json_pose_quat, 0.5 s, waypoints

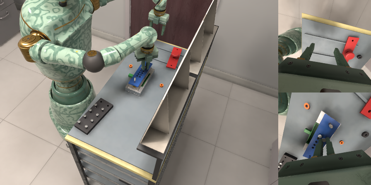R 538 37 107, 0 1 -100, 73 69 0, 12. L 484 333 129, -1 -1 -100, 100 -1 -1, 65. Base. Camera 845 -808 984, -23 59 -77, 91 41 4
{"right": {"position": [0.538, 0.037, 0.107], "rotation": [0.003, -0.395, -0.919, -0.003], "gripper": 0.012}, "left": {"position": [0.484, 0.333, 0.129], "rotation": [0.001, 0.711, 0.704, -0.005], "gripper": 0.065}, "base": [0.000, 0.000, 0.000]}

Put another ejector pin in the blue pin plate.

{"right": {"position": [0.538, 0.038, 0.095], "gripper": 0.027}, "left": {"position": [0.484, 0.332, 0.129]}}
